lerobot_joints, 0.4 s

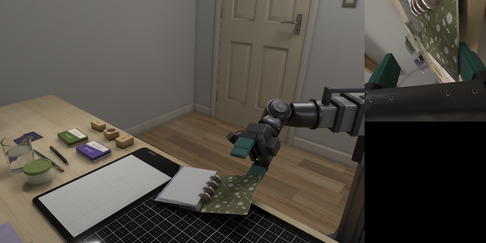R joints 43 27 27 58 -55 -148, 543 -293 78, 89 11 -44, -45 15 -88, 94. Torso joints 468. Base. Camera 1078 3 468, -66 -63 -42, -69 72 1
{"j1.pos": 43.5, "j2.pos": 27.2, "j3.pos": 27.2, "j4.pos": 57.6, "j5.pos": -54.9, "j6.pos": -148.3, "grip.pos": 100, "t1.pos": 468.4, "forward.pos": 0.0, "left.pos": 0.0, "turn_left.pos": 0.0}

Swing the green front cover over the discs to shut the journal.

{"j1.pos": 47.8, "j2.pos": 41.0, "j3.pos": 41.0, "j4.pos": 68.0, "j5.pos": -62.6, "j6.pos": -129.7, "grip.pos": 62, "t1.pos": 468.4, "forward.pos": 0.0, "left.pos": -0.2, "turn_left.pos": 0.0}
